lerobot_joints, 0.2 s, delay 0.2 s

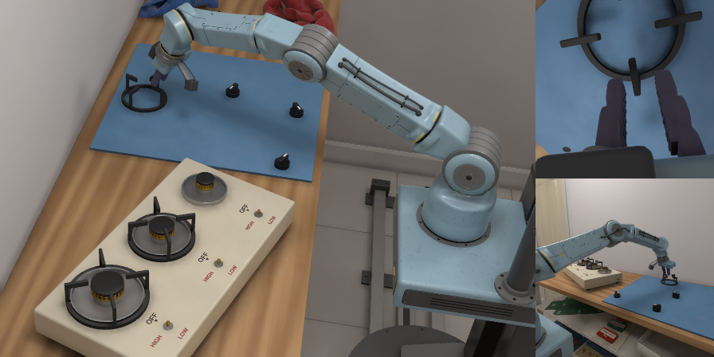R joints 11 63 -22 45 6 61 -19, 790 -248 88, 35 -15 -92, -41 -91 -1, 23. Torso joints 508. Base. Camera 427 1462 1252, 3 -77 -64, -99 -12 9
{"j1.pos": 11.0, "j2.pos": 63.5, "j3.pos": -21.8, "j4.pos": 45.1, "j5.pos": 5.6, "j6.pos": 60.6, "j7.pos": -19.4, "grip.pos": 32, "t1.pos": 507.9, "forward.pos": 0.0, "left.pos": 0.0, "turn_left.pos": 0.0}

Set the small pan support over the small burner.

{"j1.pos": 11.5, "j2.pos": 67.4, "j3.pos": -21.7, "j4.pos": 40.2, "j5.pos": 5.4, "j6.pos": 61.5, "j7.pos": -18.5, "grip.pos": 32, "t1.pos": 507.9, "forward.pos": 0.0, "left.pos": -0.1, "turn_left.pos": 0.0}
